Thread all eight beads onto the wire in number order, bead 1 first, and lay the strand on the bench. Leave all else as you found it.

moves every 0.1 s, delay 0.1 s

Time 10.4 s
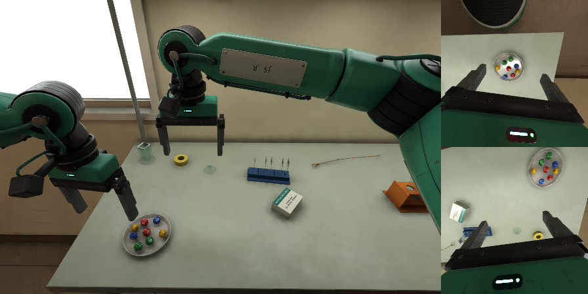C535 R482571348500600499400500502110e572527325 L442584319508600496403508523110e352536285 E501535

L494498503503501505500
L498498501
hold
L501499499
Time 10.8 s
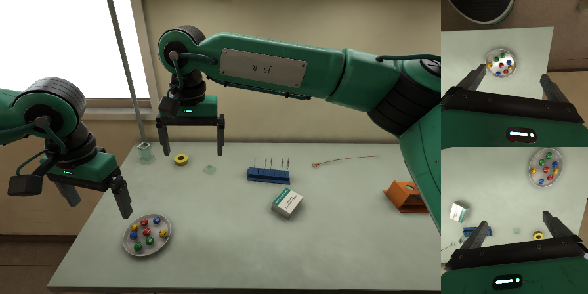C535 R482571348500600499400500502110e572527325 L439584321500600500403500525110e353535285 E501535

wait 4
L501498498
hold
hold
R507500502500507500460
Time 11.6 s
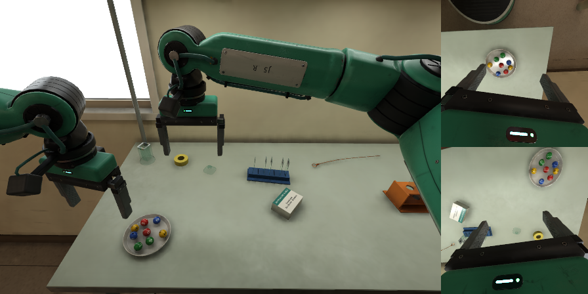C535 R482571348500600499400500502110e572527325 L439584320500600500403500524110e352535285 E501535

R514502506500516500460
R521503510500524500460
R526503512500530500473e520496495
R529504513500534501500
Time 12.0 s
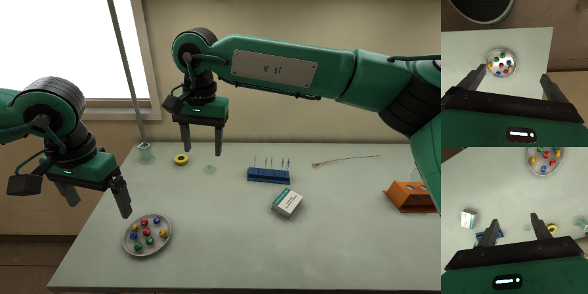C535 R490572352500600499406501535056e578526324 L439584320500600500403500524110e352535285 E501535

R530504514500536501500
R531505515500536500500
R531504515500536500500
R531504515500536500500
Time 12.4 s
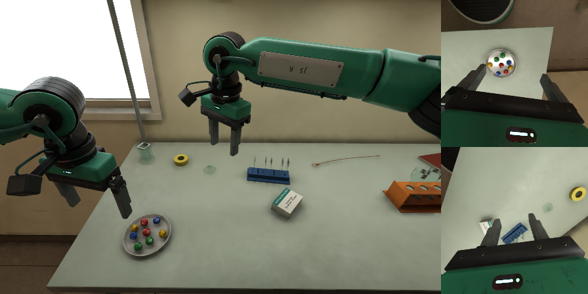C535 R503575359499600499439500579056e589526321 L439584320500600500403500524110e352535285 E501535

R530504515500535500500
R530505515500536500500e517498493
R530505514501536500500
R531504514501536500500
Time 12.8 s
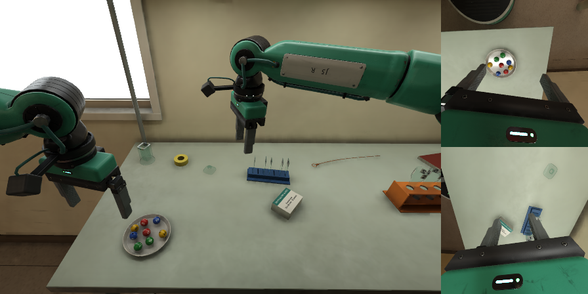C535 R515577365499600499483501598056e595526319 L438584320500600500403500524110e352535285 E501535

R531505515500536500500
R530504515500536500500
R530505515500536500500
R530504515500536500500e510499494
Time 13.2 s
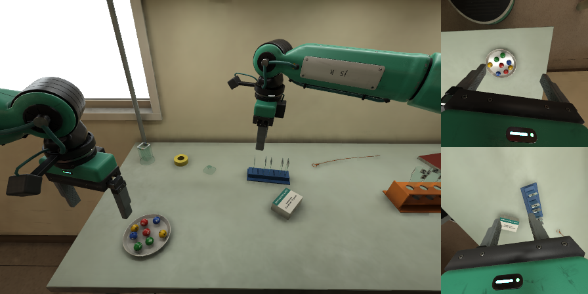C535 R528579372499600500537500593056e602526315 L438584320500600500403500524110e352535285 E501535

R531504515500536500500
R530504514500535500500
R530505514500535500500
R531505515500536500500
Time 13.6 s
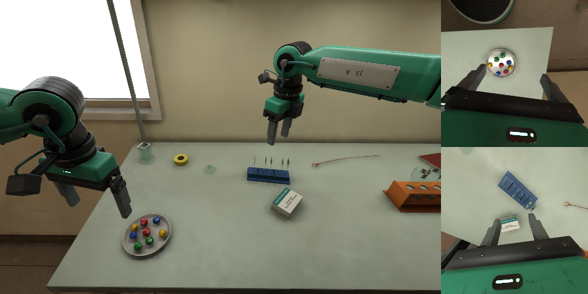C535 R541581378499600500580501560056e607526313 L438583320500600500403500524110e352535285 E501535

R530504515500536499500
R530505515500536499500e504501498
R529505515501536500500e504500498
R530504514501536500500e503501499
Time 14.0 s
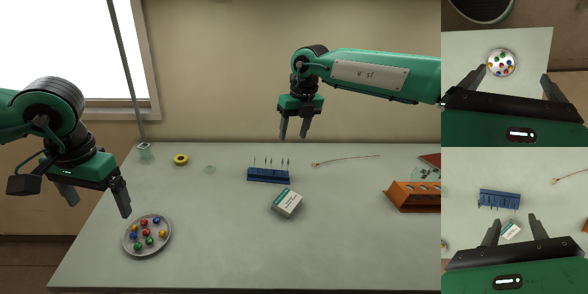C535 R556584386499600500600501502056e611527310 L438584320500600500403500525110e352535285 E501535

R530504514500536500500e502503500
R530506515500536500500e501504501
R530510515500535500500e500505502
R530515515500535500500
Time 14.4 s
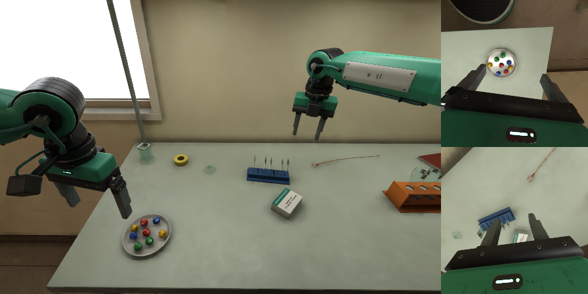C535 R567587392500600500589500455056e612528310 L438584320500600500403500524110e352535285 E501535

R529521514500535500500
R526528513500532500500
R523533511500528500500
R519536509500523499500
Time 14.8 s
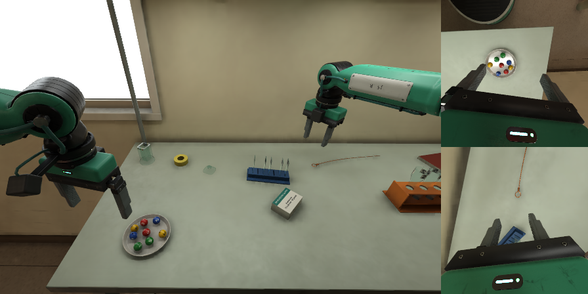C535 R580600399499600499552500415056e613534312 L438584320500600500403500524110e352535285 E501535

R516536507501519499500
R512529506501515500500
R509520503500510500500
R504510501500505500500
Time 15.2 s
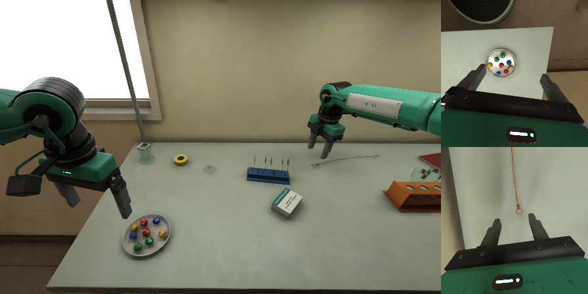C535 R586613402500600500531500405056e613541314 L438584320500600500403500524110e352535285 E501535

hold
hold
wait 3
R500498498
hold
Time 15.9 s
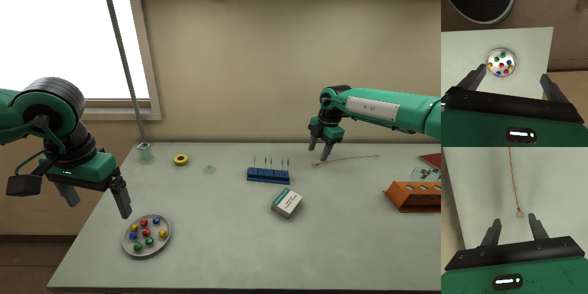C535 R586614402500600500529500404056e613541314 L438584320500600500403500524110e352535285 E501535

hold
hold
R505506496500497500468
R510514494500494500500
R510517495500495500500
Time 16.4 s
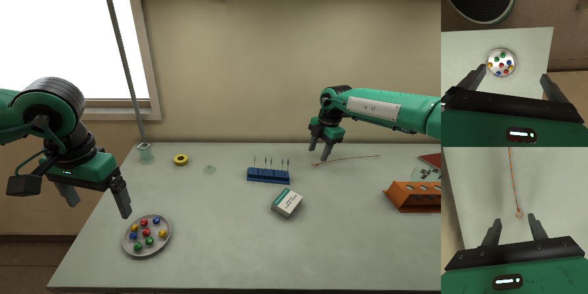C535 R587615401500600500531500405043e614541313 L438584320500600500403500524110e352535285 E501535

R506515497501497500500
R502508499
hold
hold
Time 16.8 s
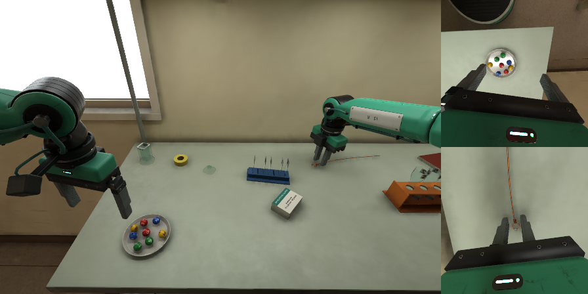C535 R590621400500600500536500407024e616544312 L438584320500600500403500524110e352535285 E501535

hold
hold
R500501498
R500503499
R500504499
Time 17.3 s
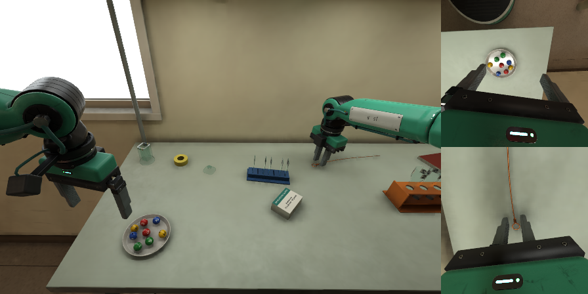C535 R590622400500600500536501407024e616544313 L438584320500600500403500524110e352535285 E501535

R500503499
R500503499
R500503499
R500504499
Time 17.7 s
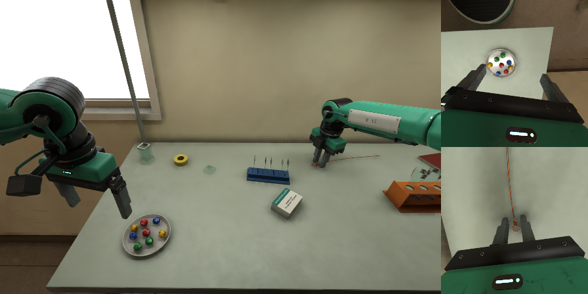C535 R590624400500600500536500407024e616546313 L438584320500600500403500524110e352535285 E501535

R500499499
hold
hold
hold
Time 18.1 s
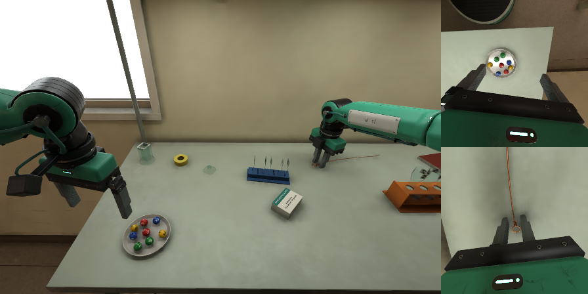C535 R590624400500600500536500407024e616546313 L438584320500600500403500524110e352535285 E501535

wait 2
R500499499500500500476 L500499499500500500460
L500499499500500500460
L500499499500500500460
L500499499500500500460
L500499499500500500461
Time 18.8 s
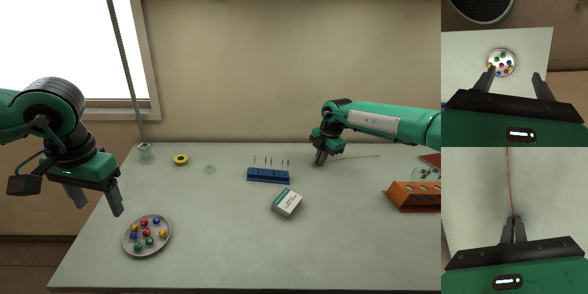C535 R590624400500600500536500407005e616546313 L438584320500600500403500525066e352535285 E501535

hold
hold
hold
hold
R500494499501500497500
